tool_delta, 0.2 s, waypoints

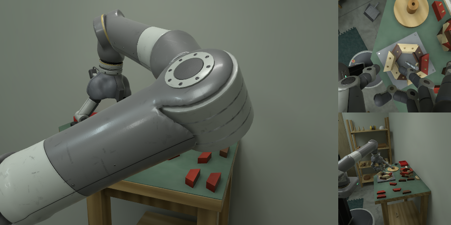R -180 237 709, -17 96 21, 76 0 64, 48, tips 0 -51 176, 30 126 155, 0 21 178, -30 -25 119. Camera 336, 0 25 97, 100 -1 0

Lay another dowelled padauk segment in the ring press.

R497499506500499499499t500501500i500500501m500500500r500500500
